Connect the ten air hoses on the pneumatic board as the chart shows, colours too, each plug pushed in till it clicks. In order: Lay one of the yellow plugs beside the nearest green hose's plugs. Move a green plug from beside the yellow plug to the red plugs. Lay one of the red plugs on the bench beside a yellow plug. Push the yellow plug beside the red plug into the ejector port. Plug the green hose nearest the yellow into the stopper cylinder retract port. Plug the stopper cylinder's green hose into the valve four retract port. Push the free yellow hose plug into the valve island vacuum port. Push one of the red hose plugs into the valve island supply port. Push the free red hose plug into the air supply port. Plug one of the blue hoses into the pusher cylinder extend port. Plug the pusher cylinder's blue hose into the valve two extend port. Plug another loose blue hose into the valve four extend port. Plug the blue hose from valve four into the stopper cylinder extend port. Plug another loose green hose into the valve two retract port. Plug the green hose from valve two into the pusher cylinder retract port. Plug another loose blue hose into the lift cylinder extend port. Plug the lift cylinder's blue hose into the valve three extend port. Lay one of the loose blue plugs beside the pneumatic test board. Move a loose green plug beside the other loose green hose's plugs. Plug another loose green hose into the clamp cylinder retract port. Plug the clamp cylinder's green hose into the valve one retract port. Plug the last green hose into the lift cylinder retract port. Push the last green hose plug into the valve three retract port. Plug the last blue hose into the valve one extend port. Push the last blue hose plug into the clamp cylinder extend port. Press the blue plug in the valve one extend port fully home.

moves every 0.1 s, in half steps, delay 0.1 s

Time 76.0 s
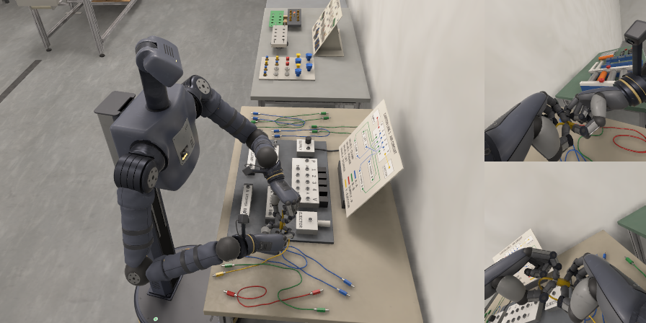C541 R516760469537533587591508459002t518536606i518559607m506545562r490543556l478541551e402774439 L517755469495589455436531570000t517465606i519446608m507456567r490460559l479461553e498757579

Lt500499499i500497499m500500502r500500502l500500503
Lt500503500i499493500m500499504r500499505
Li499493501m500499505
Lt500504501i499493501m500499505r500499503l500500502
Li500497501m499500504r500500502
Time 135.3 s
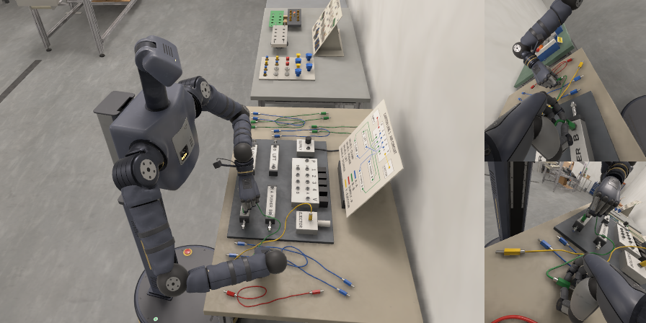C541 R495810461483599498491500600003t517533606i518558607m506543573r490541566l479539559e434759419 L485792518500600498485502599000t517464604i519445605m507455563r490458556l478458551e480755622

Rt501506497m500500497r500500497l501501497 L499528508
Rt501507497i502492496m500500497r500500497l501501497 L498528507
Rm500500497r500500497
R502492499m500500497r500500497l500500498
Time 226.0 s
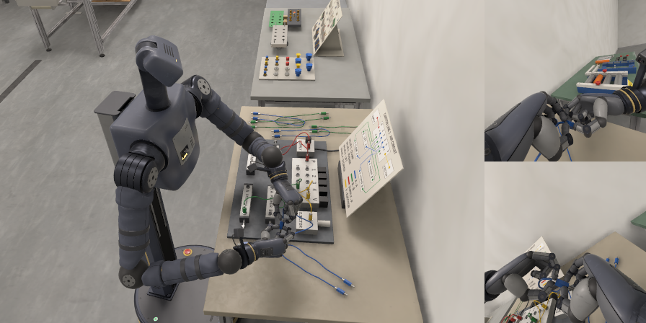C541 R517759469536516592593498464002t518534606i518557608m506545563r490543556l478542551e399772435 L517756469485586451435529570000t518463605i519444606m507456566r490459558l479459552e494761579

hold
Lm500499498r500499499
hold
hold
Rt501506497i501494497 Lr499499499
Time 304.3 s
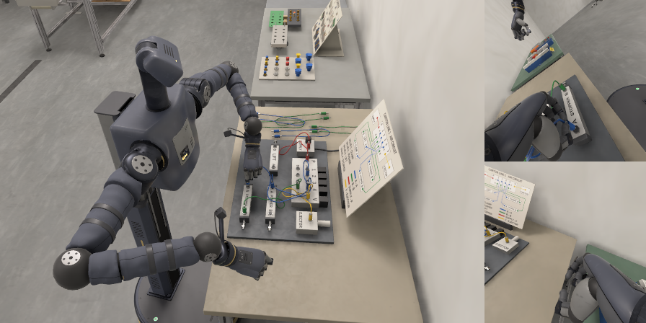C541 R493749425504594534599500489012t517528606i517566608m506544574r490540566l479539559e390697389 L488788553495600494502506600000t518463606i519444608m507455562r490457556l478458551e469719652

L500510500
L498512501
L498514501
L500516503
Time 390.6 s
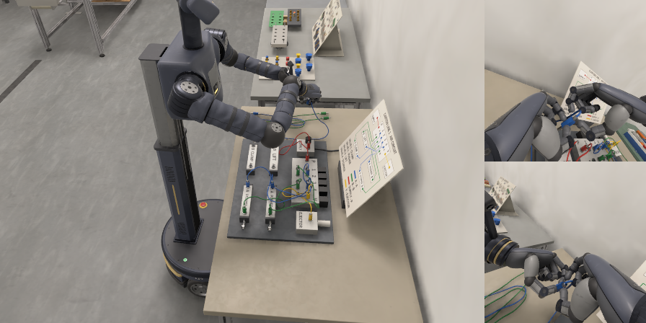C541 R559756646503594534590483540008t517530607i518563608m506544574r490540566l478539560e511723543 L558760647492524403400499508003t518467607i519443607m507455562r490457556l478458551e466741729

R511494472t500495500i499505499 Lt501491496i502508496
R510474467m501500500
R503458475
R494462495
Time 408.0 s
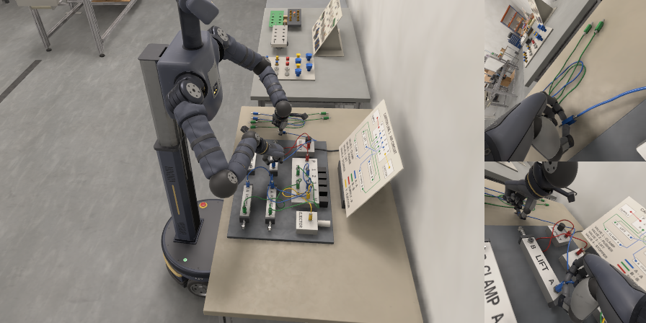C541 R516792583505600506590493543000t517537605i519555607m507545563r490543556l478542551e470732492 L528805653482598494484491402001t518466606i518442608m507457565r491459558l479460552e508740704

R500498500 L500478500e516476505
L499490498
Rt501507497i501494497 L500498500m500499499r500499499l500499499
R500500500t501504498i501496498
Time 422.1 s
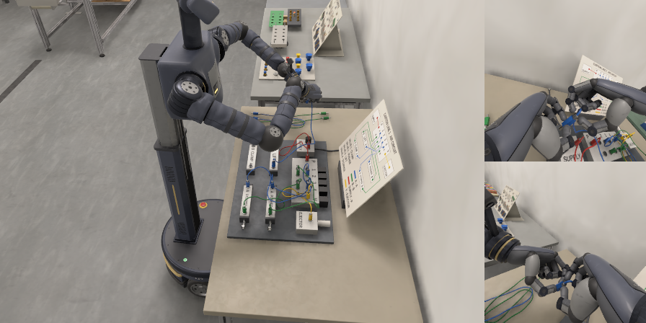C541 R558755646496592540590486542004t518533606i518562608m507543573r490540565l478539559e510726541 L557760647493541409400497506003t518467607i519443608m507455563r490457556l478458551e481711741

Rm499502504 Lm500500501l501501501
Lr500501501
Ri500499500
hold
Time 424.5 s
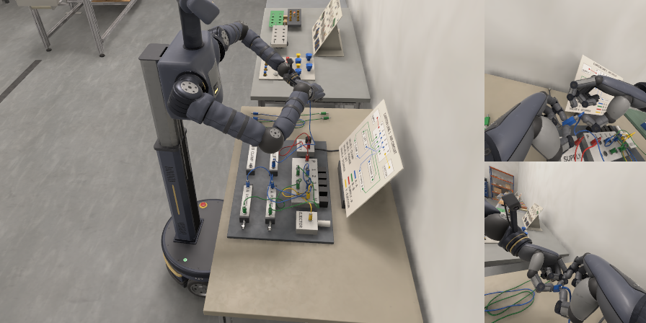C541 R559754646494589545573473563011t518528606i518566607m506544574r490540566l478539559e510723536 L557760647493541409400497506002t518466607i519443608m507455565r490458557l478459552e481711741

R496508501500498500500t500502500i500499500
Rt500504499i500497499m500500498r500500498l501501499
Rt500499500i500499500m501500500r500500501l501500500
R499500498t500501499i500497499m500500499r500500499
Rt500501501i500498501m500500501r500500501l500500501
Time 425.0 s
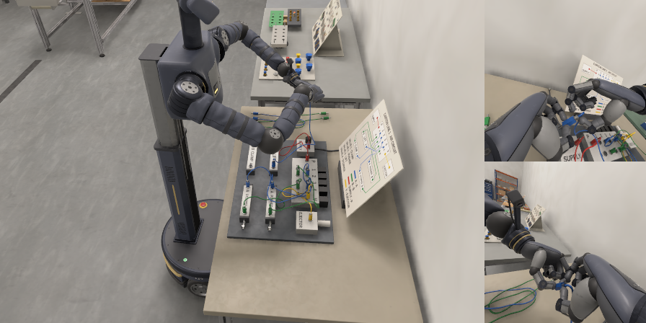C541 R558755646494589545572473564007t518531606i518563607m506543573r490540566l479539559e509724536 L557760647493541409400497506002t518466607i519443608m507455565r490458557l478459552e481711741

Rt500504501i500496501
Rt500501500i500499500
Rt500504498i501496498m500500499r500500498l500500499
Rt500506497i501494497m500500497r500500497l501500497
Rm500500497r500500497
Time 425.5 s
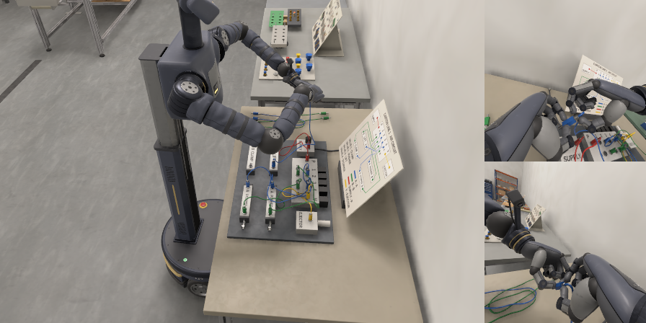C541 R558755646494589545572473564002t518534606i518560607m506543574r490540566l479539559e509724536 L557760647493541409400497506002t518466607i519443608m507455565r490458557l478459552e481711741

Rm500500497r500500497l501500497
Rm500500497r500500497
R498502501m500500497r500500497l500500498
R500506503t500503499i500497499m500500497r500500497l500500498
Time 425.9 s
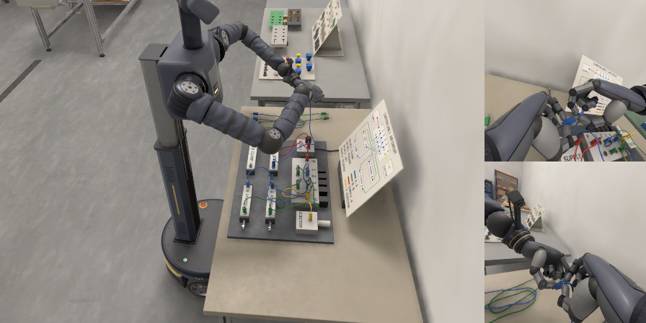C541 R558755646494589545572473564000t518537605i519556606m506543569r490540561l479539555e509724536 L557760648493541409400497506002t518466607i519443608m507455565r490458557l478459552e481711741

Rt501504499i501496499m500500497l500501498
Rt501505499m500500497r500501497l500501498
R498502501i501495498m500500497l500501498 Lt501495498i501506497m500500499
Rm500501498 Lt501494497i501506496r500499499
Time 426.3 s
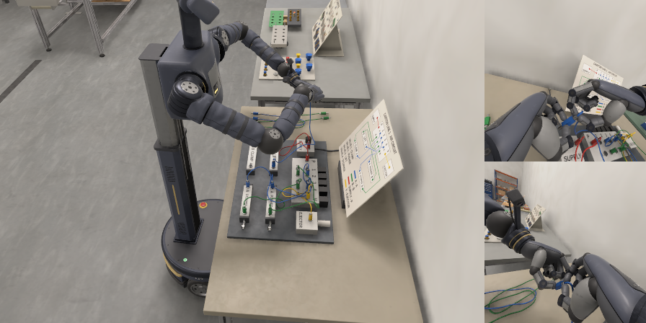C541 R558756646494589545572473564000t518538605i519556607m506543565r490540558l479540553e509725536 L557760648493541409400497506002t517466607i519443608m507455565r490458557l478459552e480711741

Rr500501499l500501499 Lt501493497i501507496l500499499
Rt501505498m500501499l500501499 Li501508495m500500499
Rm500501499 Lt502491496i502509495
Rt500503499i500497499m500500502r500500501l500500501
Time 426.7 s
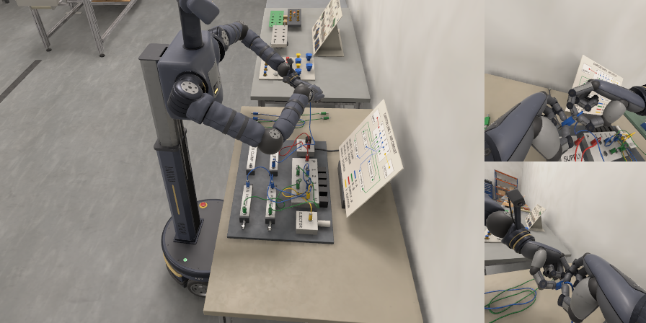C541 R558756646494589545572473564000t518538605i519556607m506544563r490541557l478541551e509725536 L557760648493541409400497506002t517466607i518443608m507455564r490457556l478458551e480711741

R500500500t500498500i499502500m500499507r500499504l501498505
Rt500495502i499505501m500499507r500499508
R498500501t500494502i499506501l500498506
Rm500500502 Lt501493497i501507496
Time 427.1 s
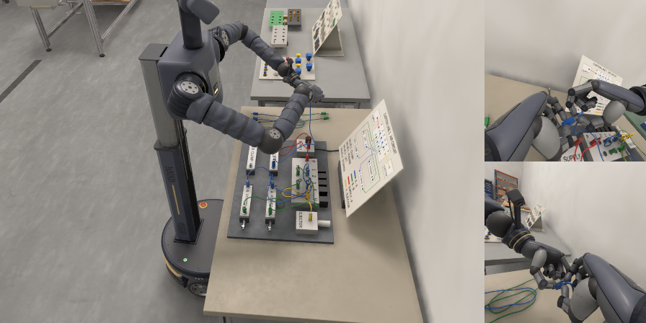C541 R558756646494589545572473564002t518535606i518559607m506543569r491540563l479539556e509724536 L557760647493540409400497506002t518466607i519443608m507455563r490457556l478458551e481711741

Rm500500503r500500502l500500502 Lt501496498i500505497r500500499
Rm500500504l501500501 Lt501497498i500504497
Rt500501500m500500504 Lm500500501r500500501l501501501
Ri500499500m500501505l500500501
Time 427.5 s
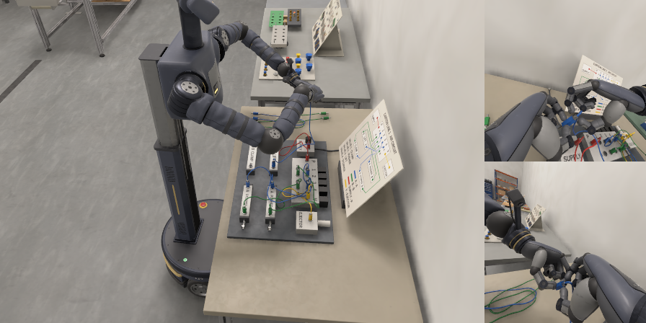C541 R558756646494589545572473564006t517532607i518562608m506543572r491540565l479539559e509724536 L557760647493541409400497506002t518467607i519443608m507455563r490457556l478458551e480711741

hold
Rm499501504
Lt501495498i501505498
Li501506497m500500499r500500499
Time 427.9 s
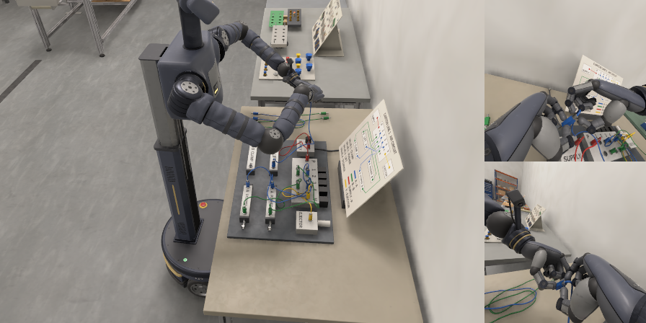C541 R558755646494589545572473564005t518533607i518562608m506544576r491540566l479539560e509724536 L557760648493541409400497506003t518467607i519443607m507455564r490457557l479459552e480711741

Rm500500501 Lt501493497i501507497l500499499
R500500503 Lt501492496i501507496
R498500504m500500499 Lt501491495i502508496
R498500504t500502499i500497499m500500497r499500499l500500499 Lt501492496i501507496
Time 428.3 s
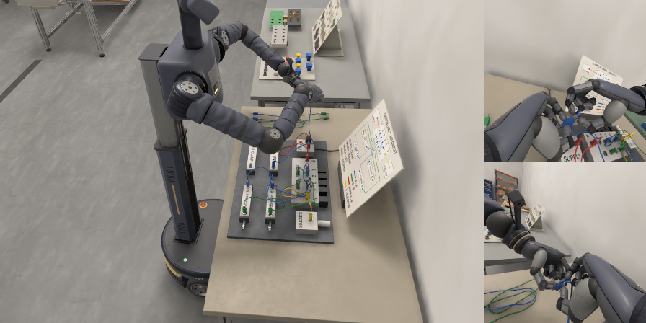C541 R558755647494589545572473564005t518533607i518562608m506543576r491540566l479539560e509724536 L557760648493541409400497506002t518467607i519443607m507455563r490457556l478458551e480711741

Rt500500499i500499500m500500499r499500500l501500500 Lt501491495i501508496
Rt500503499i500498499m500500499l500500499
Rt500499500i500500501m500500501r500500501l500500501
Rt500502499i500498499m500501500r501500500l500500499
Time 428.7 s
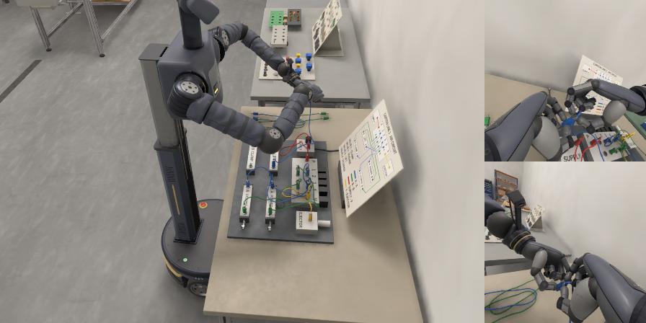C541 R558755647494589545572473564002t518534606i518560607m506543573r490540566l479539559e509724537 L557760647493541409400497506002t518467607i518443608m507455563r490457556l478458551e480711741

Rt501504498i501495498m500500497r500500497l501501498
Rt501506497i501494497r500500497
Rt501506498i501495498m500500497r500500497l501501497 Lt501494497i501506497
R500502503t499498501i499503502m500500504r500500502l500500502 Lt501496498i501504498
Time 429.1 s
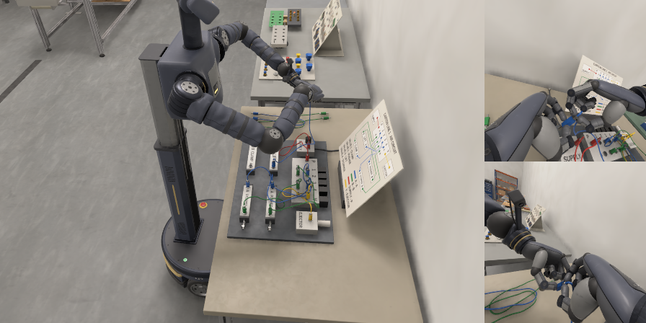C541 R558755647494589545572473564000t518537604i519556606m506543570r490540563l479540557e509725537 L557760648493541409400497506002t518467607i518443608m507455563r490457556l478458551e480711741

R500504503t500499501i500501501
Rt500502500i500497500m500500502r500500501l500500501 Lm500500501l500501501
Rt500506498i501494497m500500497r500500497l500500497 Lt501494497i501505497
Ri501494497l501500497 Li501506497
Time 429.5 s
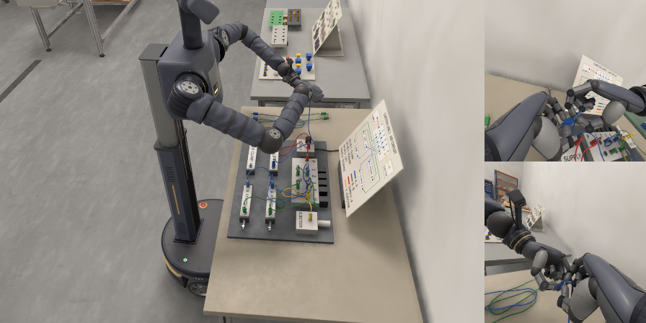C541 R558756647494589545572473564000t518537605i519556607m506543572r490540565l479540558e509725537 L557760648493541409400497506003t518467607i519443608m507455563r490457556l478459551e480711741

Rt501506498i501494498m500500497r500500497l501500498 Lt501493496i501507496m500500499l500499500
Rm500500497r500500497l501501498 Lt501492496
Rm500500497l500500498 Lt501491495i501508495
Ri501494497m500500497r500500497l500500498
hold
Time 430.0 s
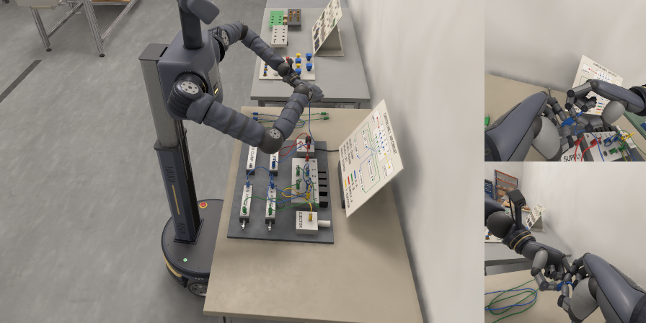C541 R558756647494589545572473564000t518537605i519555607m506543567r490540560l479540555e509725537 L557760648493541409400497506003t518467607i518443608m507455563r490457556l478458551e480711741

Rt501506497m500501498r500501498l500501498
Lt501495497i501505497
Lt500499500i500501500
Rm500501499r499501499l500501499 Lt500501500i500499500
R498502501 Lt500503500i500497500
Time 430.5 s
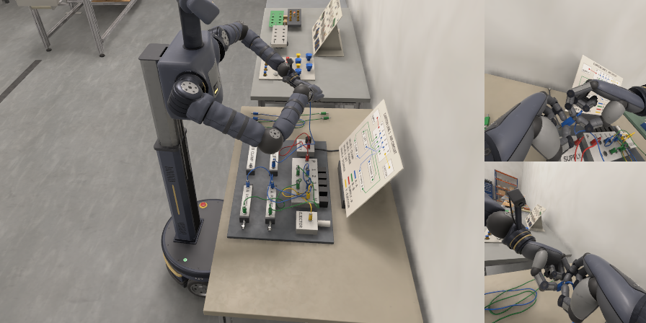C541 R558756647494589545572473564000t518537605i519555607m506544564r490541558l479541552e509725537 L557760647493541409400497506003t517467607i518443608m507455563r490457556l478458551e480711741

Lt500504500i499496500
Rt501505498i501495497r500501499l500500499 Lt500506500i499493500m500500502r500501501l500501501
Rt501503499i501497499 Lm500501506r500502504
Rt500502499m500500501r500501500l501500500 Lt500501500r500501503l501501503
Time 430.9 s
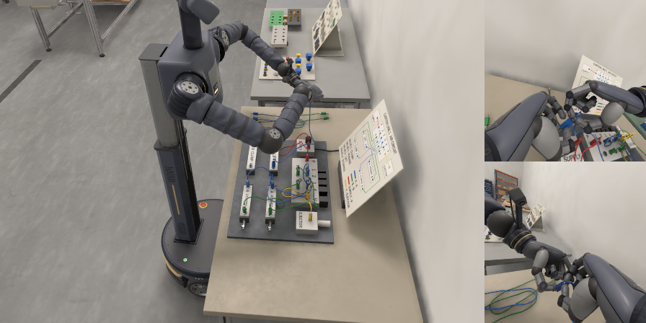C541 R558756647494589545572473564000t518537605i519555607m506545563r490542557l478542551e509725537 L557760647493541409400497506010t517471607i518438608m507455563r490457556l478458552e481711741

Rr500500501l501499501 L501498504i500498500m499500506r500501507l501502506
Rt500503499m500499502r500500502l501499502 L501492517m499500506r500501505
L501484537i500499500r500501505l500500503
L503476563l500500502
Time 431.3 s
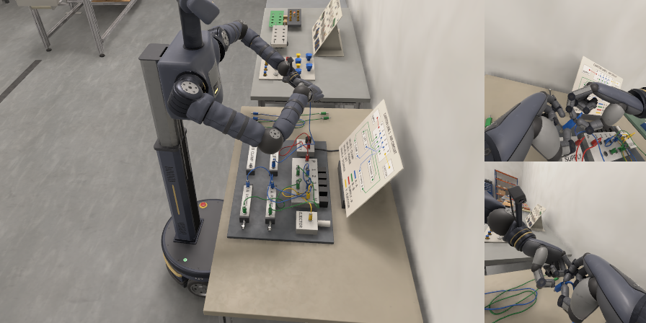C541 R558756647494589545572473564000t518537606i519556608m506544565r490542558l479541552e509725537 L557759650493541409400497506012t517473607i518434608m506456572r490460564l478461558e480710741

R498500491 L503480576506500505500e471460517
R497500470497504500500 L496506568519502515500m500500501e487454512
R495500441494510499500 L492530552529504525500l501500501
R491502409490516500500m500500501e478496429 L490542543533504527500
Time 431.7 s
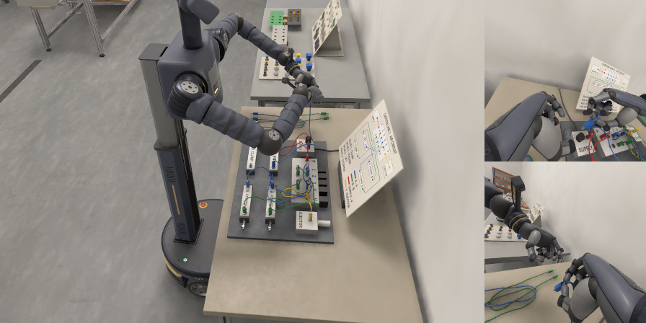C541 R557756643495590544573473563000t518537606i519556608m506544565r490542558l479541553e509725535 L557758665489548413401488507012t517472607i517433608m506456574r490460566l478461559e475702745

R488504388487520500500t500504499i500496498e470492415 L487548540536504528500
R488504378486520501500t500505498i500495497m500501499r500500499l500500499 L480556540543508530500
R487504374484520502500t501506497m500501498r500501498l500501499 L473562543549508531500
R487506374484520502500t501506497i501494497m500501498 L463564543553508527500
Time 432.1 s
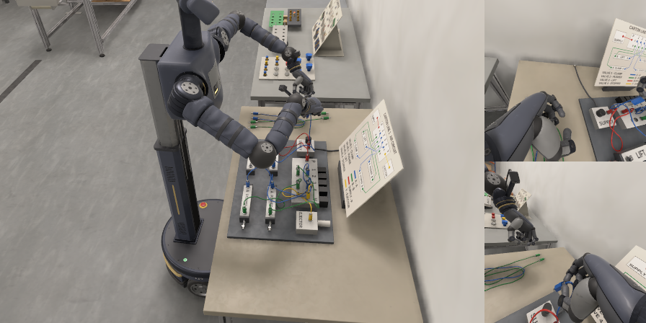C541 R556757622500593537581478554000t517537606i519556608m506544566r490542558l479541553e502724517 L554768673475565428405468505012t517472607i517433608m506457574r490460566l479461560e477700744

R487506374485520504500t501507497i501493497l500501499 L449562539557506522500
R488506371485522504500m500500499e445474424 L433554531558502514500
R488504371485522504500e443468428 L421544525558496506500
R486504372484520505500 L407534520551486501500
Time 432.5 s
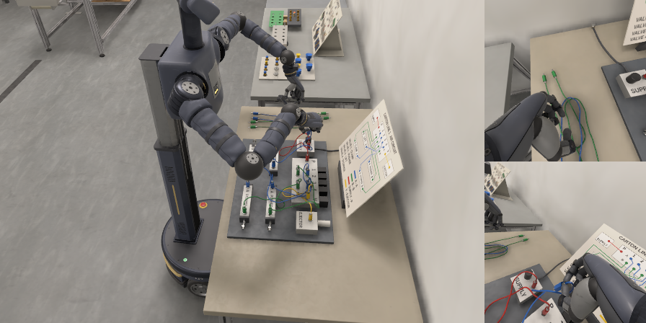C541 R553758590504597525590485541000t517537606i519555608m506545563r490543556l478542551e490720500 L540783684460584464412454488012t517472607i517433608m506457574r490460566l479461560e478701744

R488516378484518505500 L398526515545476496500
R491540389486518505500 L393516511538468494500
R494568409491514504500 L390512508533462490500
R495588441492508503500 L388514505533456490500
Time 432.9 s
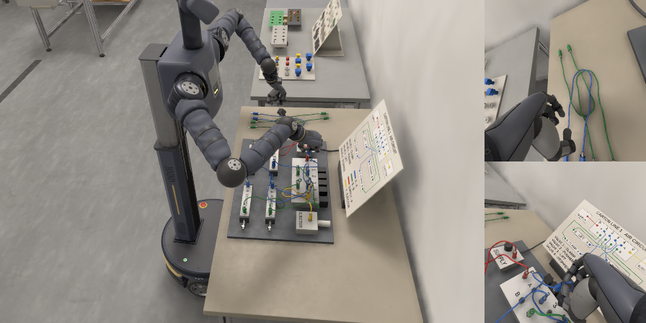C541 R551765565504599515595492529000t517537606i519555608m506545563r490543556l478542551e477716487 L519789688468594485417465457012t517472607i517433608m506457574r490460566l479461560e475697745

R498592471496504501500e484526502 L392522504531456491500
R500574490 L407538503526462495500
R500548497 L430552503519470498500
R500522500 L458554501512482499500
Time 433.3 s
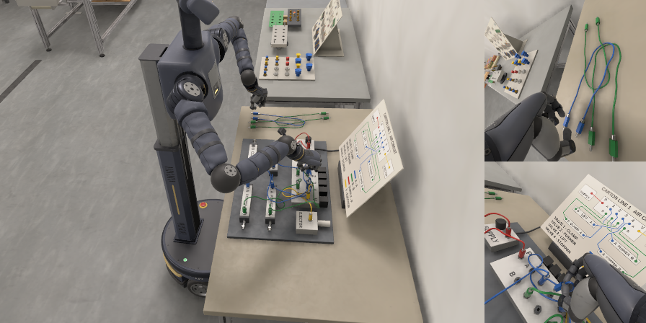C541 R550782558503599512596494527000t517537606i519555608m506545563r490543556l478542551e472721486 L498795690477597497432482429012t517472607i517433608m506457574r490460566l479461560e474706744

L482542499506492501500
L493522498
hold
hold
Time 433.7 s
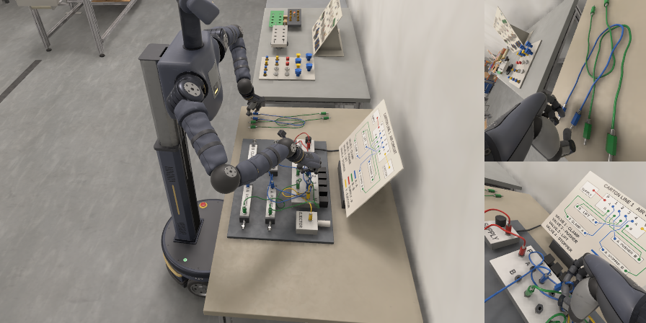C541 R550783558503599512596493527000t517537606i519555608m506545563r490543556l478542551e472722487 L494802690477597499437484424012t517472607i517433608m506457574r490460566l479461560e474716742

hold
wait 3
R500512500490500497500 L509516498500496500500
R500524500482500493500 L519530498500492500500
R500524500486502495500 L514534499500492500500
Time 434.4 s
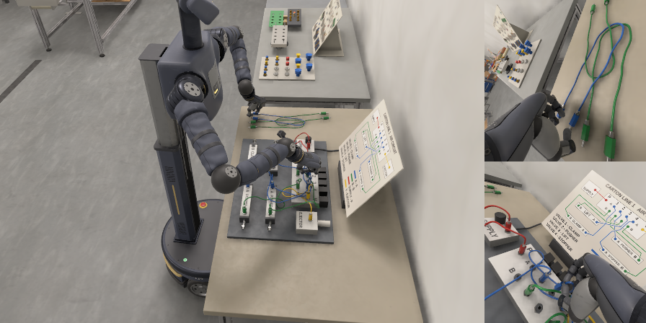C541 R550785558505600507596493527000t517537606i519555608m506545563r490543556l478542551e472723487 L495804689477597499438484423012t517472607i517433608m506457574r490460566l479461560e474717741

R500516500 L504528499
R500512500499500498500 L497518500506500495500
R500508500 L497506500511500492500
R499510498 L499500498508500494500
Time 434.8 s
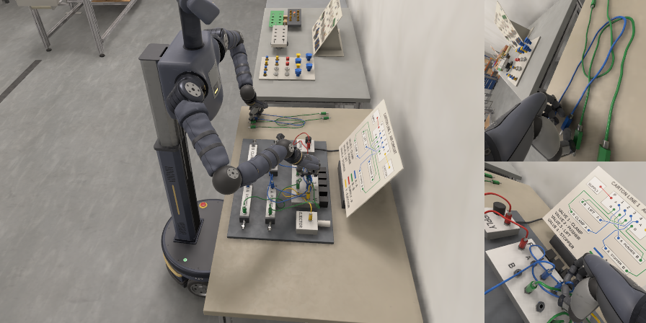C541 R550789558507600503596492527000t517537606i519555608m506545563r490543556l478542551e473726489 L497809690479598501440488421012t517472607i517433608m506457574r490460566l479461560e474722739

R500512500
R500514500 Lt500501499
R499518498
hold
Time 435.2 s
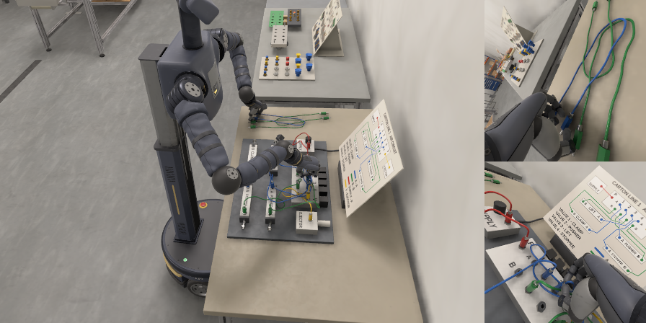C541 R550790558507600503596492527000t517537606i519555608m506545563r490543556l478542551e472726490 L497809690481598503440491421013t517473606i517433608m506457574r490460566l479461560e474724738

hold
hold
R499516498t502509496i502492495 Lt500496501i500505500
R498522497
